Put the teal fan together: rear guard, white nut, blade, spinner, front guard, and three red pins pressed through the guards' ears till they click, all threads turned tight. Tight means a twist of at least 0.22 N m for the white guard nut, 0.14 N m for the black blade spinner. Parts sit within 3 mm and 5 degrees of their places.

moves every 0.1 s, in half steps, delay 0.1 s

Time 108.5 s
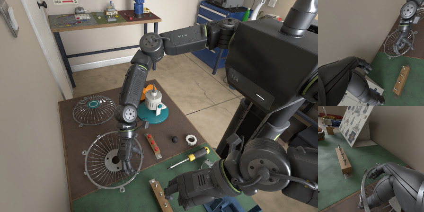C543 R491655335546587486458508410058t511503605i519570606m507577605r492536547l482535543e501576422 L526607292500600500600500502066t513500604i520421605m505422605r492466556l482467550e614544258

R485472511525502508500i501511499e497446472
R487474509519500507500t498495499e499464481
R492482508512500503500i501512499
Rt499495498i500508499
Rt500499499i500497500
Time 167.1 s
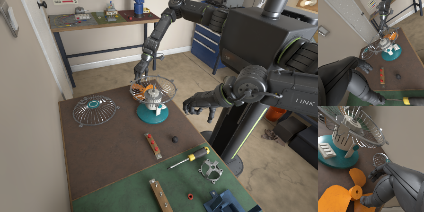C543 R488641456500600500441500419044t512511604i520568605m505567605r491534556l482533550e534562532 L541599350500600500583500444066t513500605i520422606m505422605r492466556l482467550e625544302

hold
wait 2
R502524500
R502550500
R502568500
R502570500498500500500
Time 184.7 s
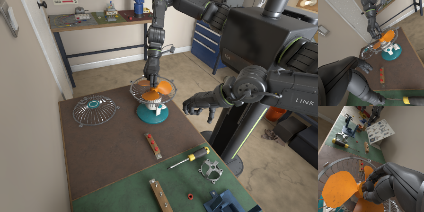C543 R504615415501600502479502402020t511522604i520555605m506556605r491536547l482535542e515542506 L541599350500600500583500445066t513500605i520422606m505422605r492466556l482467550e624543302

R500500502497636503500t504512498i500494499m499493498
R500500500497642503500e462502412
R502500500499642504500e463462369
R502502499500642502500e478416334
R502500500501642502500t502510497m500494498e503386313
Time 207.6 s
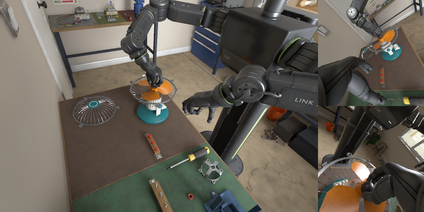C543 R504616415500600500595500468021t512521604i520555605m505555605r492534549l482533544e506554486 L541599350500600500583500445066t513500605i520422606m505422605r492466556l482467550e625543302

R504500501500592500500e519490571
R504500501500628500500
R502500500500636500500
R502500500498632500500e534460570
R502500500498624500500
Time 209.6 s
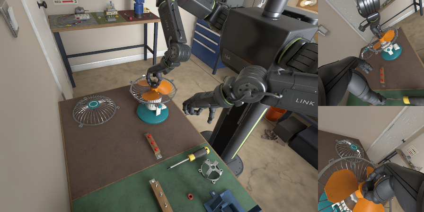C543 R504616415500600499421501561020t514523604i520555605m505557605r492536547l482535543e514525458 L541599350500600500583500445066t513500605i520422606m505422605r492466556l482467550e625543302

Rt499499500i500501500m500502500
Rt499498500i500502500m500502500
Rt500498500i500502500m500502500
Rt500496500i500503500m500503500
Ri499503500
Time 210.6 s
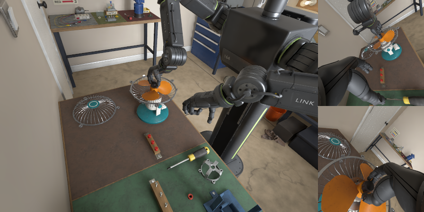C543 R505616414500600500440500580032t513518604i520562605m505562605r492535549l481534545e518522451 L541599350500600500583500445066t513500605i520422606m505422605r492466556l482467550e625543302

R501500502500384500500r500500503l500500503e504472549
R503500505498366500500r500500503
R505498505498362500500e477510616
R503498503498362500500r500500502l500500501e460554659
R501500502498362500500l501499502e461594688
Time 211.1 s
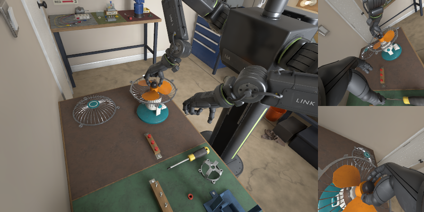C543 R505616414501600500400501507034t513516604i520562605m505563605r492534554l481534548e517519463 L542599350500600500583500445066t513500605i520422606m505422605r492466556l482467550e625543302

R499500504498362501500e481610693
R499500504498360501500e502610676
R500498506498360501500e518586636
R499498504498372501500
R498496501496388501500e515502532
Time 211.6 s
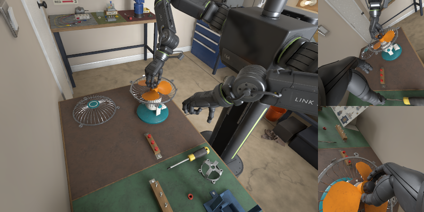C543 R505616415501600502443502418034t513516604i520562605m505563605r492534555l482533550e513538499 L541599351500600500583500445066t513500605i520422606m505422605r492466556l482467550e625543302

R496496499496404501500e503510511
R495496497496406501500e493550513
R496498499498400500500e484580506
R500498502498390500500
R503498503497378497500
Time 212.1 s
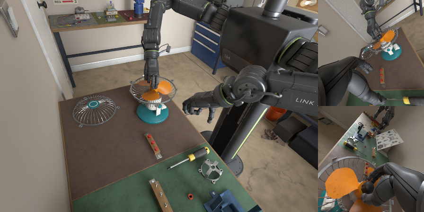C543 R504616415499600502515502401034t513516604i520562605m505563605r492534555l482533550e514545505 L541599350500600500583500445066t513500605i520422606m505422605r492466556l482467550e624543302

R504496499497368497500e467540432
R505498497497362497500e464520404
R505496497498370500500t500502500i500496500m500497500
R504498499498406500500t500504500i500495500m500495500
R502498500500448500500i500495500
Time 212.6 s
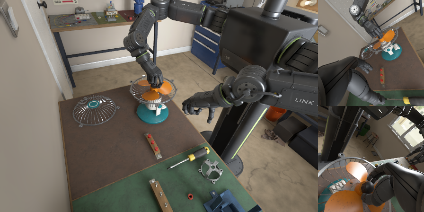C543 R504616414500600500589500454031t513517604i520560605m505561605r492534555l482533550e508554492 L541599350500600500583500445066t513500605i520422606m505422605r492466556l482467550e625543302

Rt499503500i500495500m500495500
Rt499500500i500499500m499500500
Rt500504499i499498499m500499499r500500499l500500499
Rt501509499i499496499m500498499r500500497l500500498
Rt501510498m500496499
Rt500511498i500494499m500496499l501500498
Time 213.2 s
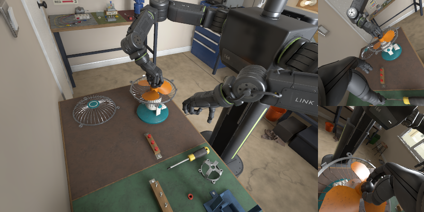C543 R504616415500600500595500468023t513521604i520556605m505557604r492534554l482533549e506555486 L541599350500600500583500445066t513500605i520422606m505422605r492466556l482467550e625543302

R504498501500528500500t501517495i499490497m500493498r500500498l501500498
R504500501500574500500t501521493i499488496m500492497r500500498e514490553
R503500503500612502500t502523492i498487496m500491497r500500498l500500498
R503498503500632502500r500500498l500500498e533472591
R503498503498634500500t505520494i498490497r500500498
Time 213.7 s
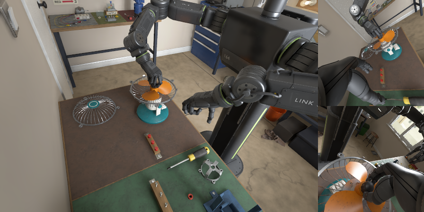C543 R504616415500600501578501438019t511522604i521554605m505554604r492534551l483533546e508553494 L541599350500600500583500445066t513500605i520422606m505422605r492466556l482467550e625543302

R502500500498626500500t506522493i498489497m499491497r500500498l500501498e530452553
R502500500498618500500t507521494
R504500501498608500500t507519494i498490497m499492497r499501498e517460516
R506500501498602500500t506517495i498490497m500493498l500501499e508508516
R506500501498604500500t506513496i498492498m500495498e499542512
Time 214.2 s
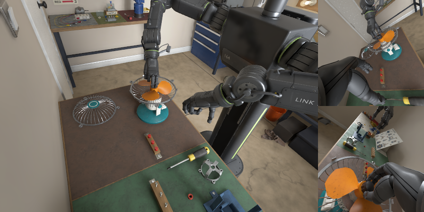C543 R504616415500600501498501400019t511523604i520555605m505554604r492534548l482534544e515543505 L541599350500600500583500445066t513500605i520422606m505422605r492466556l482467550e624543302

R504500501500618502500t506512497r500501499
R504500501500632502500
R504500499497640503500t507512497r500501500l500501500e463504417
R505500497497642503500t506513497i499490497m500493498r500501500e461464375
R505500497500642502500t506514496i498489496m500492497e473416337
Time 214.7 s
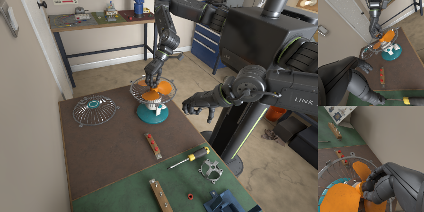C543 R504616415502600501422502438020t511523604i520556606m504555605r492535547l482535543e512550502 L541599350500600500583499445066t513500605i520422606m505422605r492466556l482467550e625543302

R505500497503642503500t506515495i498488496e496378309
R502498499505642503500t507516495m500491497e522378305
R502498499505642503500t507520493i498486495m500490496e540398322
R502498500503642503500m500489496e548430349
R502498499501624502500t503513497i499491498m500494498e544454381
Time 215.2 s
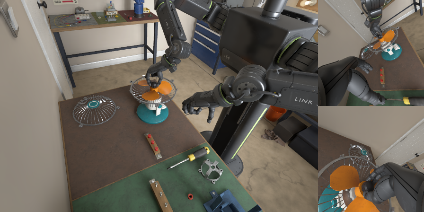C543 R504616415501600499407501536019t512524604i520556605m504555604r492536547l482536543e511529467 L541599350500600500583499445066t513500605i520422606m505422605r492466556l482467550e624543302

R502498499502582500500t500502500i500498500m500499500
Rt499499500i500501500m500501500
Rt499498500i500501500m500502500
Rt500498500i500501500m500502500
Rt500497500i500502500m500502500
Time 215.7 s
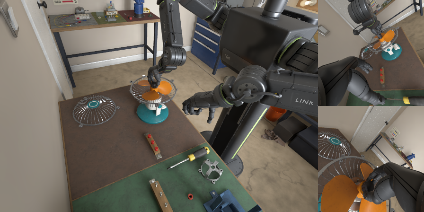C543 R504616415500600500441500581023t512522604i520558606m504557605r492536547l482536543e517523452 L541599350500600500583500445066t513500605i520422606m505422605r492466556l482467550e625543302

Rt500495500i500504500m500505500r500499502l500499502
Rt501495500i500505499m501505500r500498503
Ri500503499m501503500r500498505l501498504
Ri500501500l500499503
R501498502500484502500l500500503e504492499
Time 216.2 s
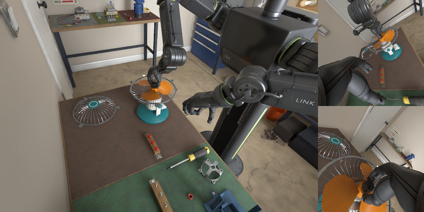C543 R505616414500600500441500581033t512517604i520563605m505563605r492534550l482534545e517523452 L541599350500600500583500445066t513500605i520422606m505422605r492466556l482467550e625543302

R500498502500446502500r500500502l500500502
R501498502500406500500i500499500
R501498502500380500500r500500502e505472555
R503500505500370500500r500500502l500500501e488494590
R503500503498370500500e467536632
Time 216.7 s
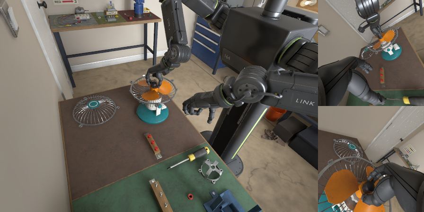C543 R504616414500600500412500547034t512516604i520563605m505563605r492534554l482534549e518520456 L541599350500600500583500445066t513500605i520422606m505422605r492466556l482467550e625543302

R503500503498370500500e457576671
R501500502498370500500l501499501e466606687
R499498504498370501500e488616680
R499498506498370501500e509608663
R499498506498374501500e521590631
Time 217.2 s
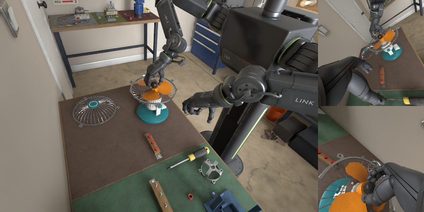C543 R505616414501600501411502454034t512516604i520562605m505563605r492534555l482533550e512533489 L541599350500600500583500445066t513500605i520422606m505422605r492466556l482467550e625543302

R499498504498380501500e521566588
R498498501496386499500e515532549
R496498501496392499500e504518516
R496496499496396499500
R497496497496392499500
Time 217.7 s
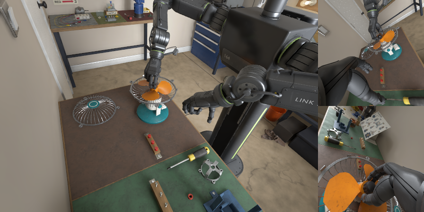C543 R505617415500600502481502402034t512516604i520562605m505563605r492534555l482533550e515546507 L541599350500600500583500445066t513500605i520422606m505422605r492466556l482467550e625543302

R500496498496382499500
R502498499496374499500
R502498499496370499500e465536423
R504498499498368500500
R504498499498368500500e469502393
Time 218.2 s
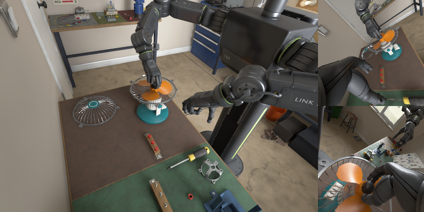C543 R504616415500600501562501421034t512516604i520562605m505563605r492534555l482533550e510554499 L541599350500600500583499445066t513500605i520422606m505422605r492466556l482467550e625543302

R504498499500386498500t500504500i500495500m500496500e478480398
R502498500500424500500t500509500m500491500e488468425
R500496502502462500500t500504500i500495500m500496500
Rt500498500i500495500m500496500
Rt500502500i500499500m501500500
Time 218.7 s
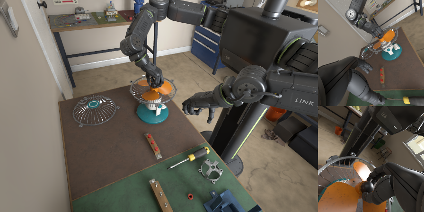C543 R504616414501600499598499481025t513520605i520558605m505556605r492534555l482533550e506551482 L541599350500600500583500445066t513500605i520422606m505422605r492466556l482467550e625543302

R501500502t501511498i499496499m500496499r500500499l500500499
Rt502520495i499492497m500492497r500500497l500500498
Rt502524492i498489497m499489496
R504500501500504500500i499489497l501500498
R504498501500540502500t502523492i498488496r500500498l501500498
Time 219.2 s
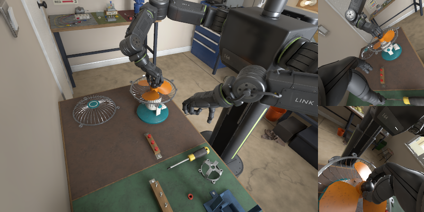C543 R504616415500600500599500483019t513522604i520555605m505554604r492534553l482533549e506551481 L541599350500600500583500445066t513500605i520422606m505422605r492466556l482467550e625543302

R504500501500582502500r500500498e513492563
R503500503500614500500r500500498l500500498
R501498502498628500500i499489497r500500498l500500498e529480592
R501500502498632500500
R501500502498632500500t505523492r500500498l500501498e533484576
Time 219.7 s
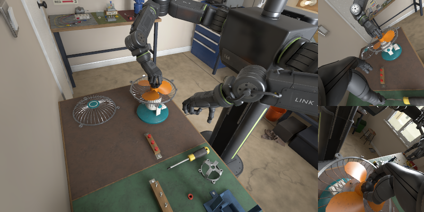C543 R504616415499600501574501433019t511522604i520554605m505553604r492533550l482533546e509549494 L541599350500600500583500445066t513500605i520422606m505422605r492466556l482467550e625543302

R504500501498622500500
R504498501498610500500e522474536
R506500501498602500500m500490496r500501499l500501499e514492526
R506500500498604500500e505528520
R506500500498610500500
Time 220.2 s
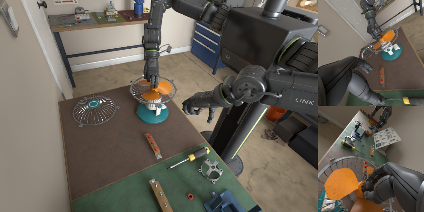C543 R504616415500600501495501400019t510523604i521554605m505554605r492534548l482534544e515544506 L541599350500600500583500445066t513500605i520422606m505422605r492466556l482467550e624543302

R504498501498620501500t508522492r499501499l500501499
R502498500499628504500
R502498499499634504500e462500414
R505498497500634502500i497488495m500488495r500501500e462462373
R505500497500634502500e473416343
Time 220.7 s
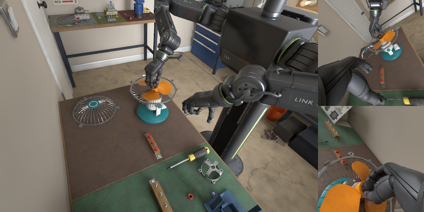C543 R504616415501600500420501440019t511524604i521555605m505555605r491535547l482535543e511550501 L541599350500600500583499445066t513500605i520422606m505422605r492466556l482467550e625543302

R505498497501628502500e496384324
R502496499503594505500e510404362
R502496499503552505500t508521492i498487496
hold
hold
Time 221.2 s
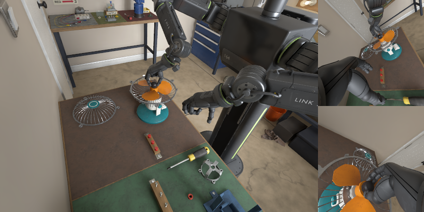C543 R504616415500600499401500515019t511524604i520555605m505555605r492536547l482535543e510533474 L541599350500600500583499445066t513500605i520422606m505422605r492466556l482467550e624543302

hold
hold
R503498497502524499500e509478463
R503498497500550498500e518464436
R503498497500570500500t504521493e525458418
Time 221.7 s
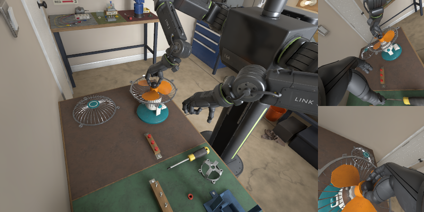C543 R504616415500600500402500520019t514524604i520556605m506555605r492536547l482535543e510532472 L541599351500600500583499445066t513500605i520422606m505422605r492466556l482467550e625543302

R503498497502572500500e529460418
R503496497502552500500
hold
R502498499
hold
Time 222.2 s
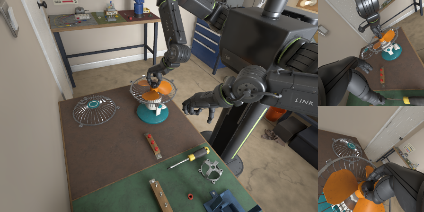C543 R504616415500600500418500558019t510524604i520555605m506556605r492536547l482535543e515525458 L541599350500600500583500445066t513500605i520422606m505422605r492466556l482467550e625543302

Rt509521493
hold
R502498500500524500500e514486470
R502498500500564500500e527478443
R502498499500578500500t510521492m498487494e526484438
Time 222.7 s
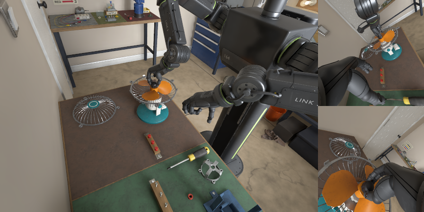C543 R504616415501600500423501564019t510524604i520555605m506555605r492536547l482535543e515524457 L541599350500600500583499445066t513500605i520422606m505422605r492466556l482467550e625543302

R502498499502558500500
hold
hold
R504498501500502500500t513521492
hold
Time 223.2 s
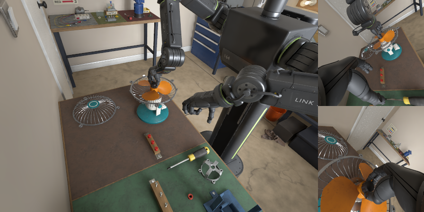C543 R504616415500600500446500584018t509524604i520555605m504555605r492536547l482535543e518522450 L541599350500600500583500445066t513500605i520422606m505422605r492466556l482467550e625543302

Rt510516495i498490497m500490496
Rt504505499i499497499m500496499
Rt500499500i500501500m500501500
Rt500499500i500501500m500501500
R502498500t500498500i500501500m500501500
Rt501497500i499502500m500501500
Rt501494500i499505500m500505500r500499501l500499501
Rt502494501i499506500m500506500r500499504
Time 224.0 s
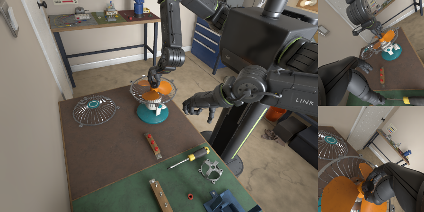C543 R505616414500600500447500585024t509522604i521558605m504558605r492536547l482535543e518522449 L541599350500600500583500445066t513500605i520422606m505422605r492466556l482467550e625543302

Rt503496501i500504500m501504500r500499503l500498504
Ri500501500m501501500r500499506
R501494502t502498500i500501500m501501500l501499505 L496498501502500500500t499504500i500495500m500495500
R500466502t501492500i500507500m500507500e521470499 L475498492506504501500t500510498i500491499m500490500
R500440502500494502500t501487500i500512500m500512500r500500502l501500503e533448508 L448498479512508503500t500510498i500491498m500490500
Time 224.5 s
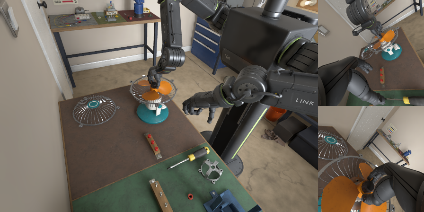C543 R505616414500600500447500585035t512516605i520563605m505563605r492534553l482533547e518522449 L541599350500600500583500445068t513501605i520420606m505421605r492466556l482467550e624543302

R496432501499464504500t500483500i500516500m500516500e536438521 L417498463519514505500
R492440498500428506500t500482499i500517500m500517500l500500501e529446540 L398500456523516506500
R487456495500402506500t500485498m500515499e519458556 L401500457523516506500i500499500
R483468494499392506500i500508498e504476575 L418500467519512505500
R482476491496388507500m500504500e487496594 L449498481
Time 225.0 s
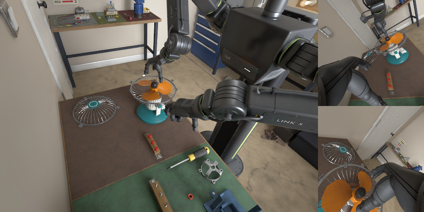C543 R503604414497600500422498562080t512493604i520586605m505585605r492534555l482533550e525511455 L525599343499599514578509438081t513511603i520411604m505411605r492466556l482467550e613548303

R482484491496388507500t500499500i500503499e463530623
R480488491494388507500e449570648
R478492490492390506500e447604664
R473494491490390506500e460624661
R471496493491390504500e478626647 L500500502
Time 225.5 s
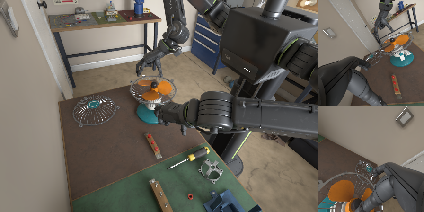C543 R499601411496600494401495484081t512489603i520589604m505590605r492534555l482533550e518518482 L518599340498598519576514436081t513511603i520411604m505411605r492466556l482467550e608550304

R469498492491390502500e492616622
R469498492491390502500e500590582
R469496490490398500500e500560543
R468494488488406499500e492558517
R465492485488408497500e479574493
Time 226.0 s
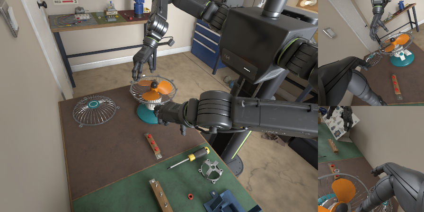C543 R493601408503599489444493417081t513489603i520589604m505590605r492534555l482533550e516539505 L518599341498598518576514436081t513511603i520411604m505411605r492466556l482467550e607550304

R461494482491402496500e466588463
R469492484491412496500e466572448
R484494488490442498500
hold
hold
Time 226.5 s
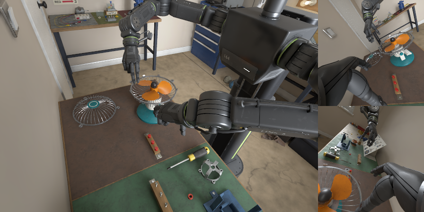C543 R486599405514598488503488401081t513489603i520589604m505589605r492534555l482533550e510553499 L518599341498598518576513436081t513511603i520411604m505411605r492466556l482467550e607550304

hold
hold
hold
hold
R500500500
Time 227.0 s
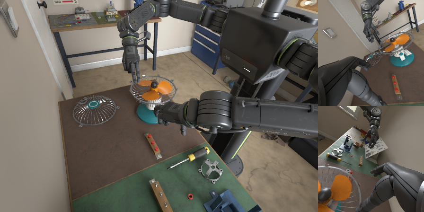C543 R486599405514598487506486401081t513489603i520589604m505589605r492534555l482533550e510553499 L518599341498598518576514436081t513511603i520411604m505411605r492466556l482467550e608550304

hold
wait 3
Lm500501500
Li498500500m499512500
Li496500500m498537489
Li494500500m499548469
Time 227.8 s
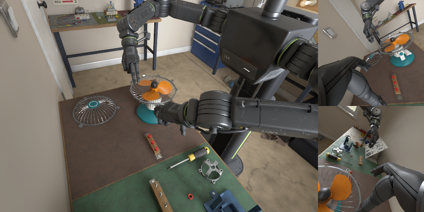C543 R486599405514598487506486401081t513489603i520589604m505589605r492534555l482533550e510553499 L518599341498598518576514436081t513511603i519411604m505419605r492466556l482467550e608550304

Li495500500m501535462
Lm501516472
hold
Lm500502494
hold
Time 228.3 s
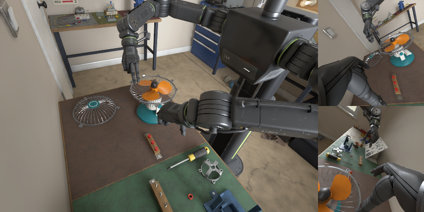C543 R486599405514598487506486401081t513489603i520589604m505589605r492534555l482533550e510553499 L518599341498598518576514436061t513511603i513411604m505463566r492466556l482467550e608550304

Ri499500500m500499500 Lm500500497
Ri497500500m499485499
Ri495500500m499463489
Ri494500500m500453469
Rm501466462
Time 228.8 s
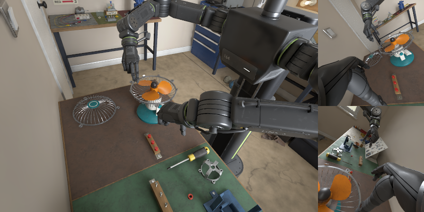C543 R486599405514598487506486401074t513490603i516589604m504562600r492534555l482533550e510553499 L518599341498598518576514436061t513511603i513411604m505463563r492466556l482467550e608550304

Rm501484473
hold
Rm500498494
hold
B503498497
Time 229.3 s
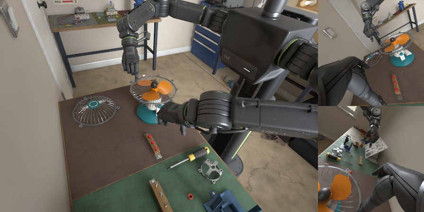C543 R486599405514598487506486401060t513490603i513587604m505536565r492534555l482533550e510553499 L518599341498598518576514436061t513511603i513411604m505463563r492466556l482467550e608550304

B511491488
B523482475
B534473463
B541467455
B545463451
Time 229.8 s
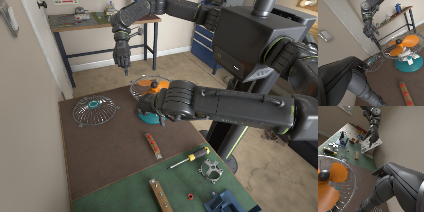C543 R471599418512598487498487401060t513490603i513587604m505536563r492534555l482533550e504554508 L498599352499598519570514430061t513511603i513411604m505463563r492466556l482467550e588550307

B545463450
B542466454
B535472461
B525479472
B513489485
